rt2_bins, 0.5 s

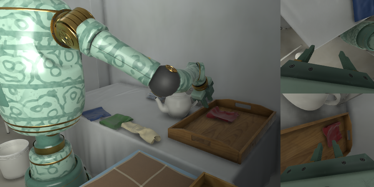R 579 -426 119, 60 0 -80, 80 -1 60, 32. L 278 376 185, 1 0 -100, -71 -71 -1, 81. Base. Camera -332 -884 495, 68 66 -31, 69 -72 -5

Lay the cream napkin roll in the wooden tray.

0 77 138 136 128 143 127 138 128 128 128 128 128 128 66 128 128 128
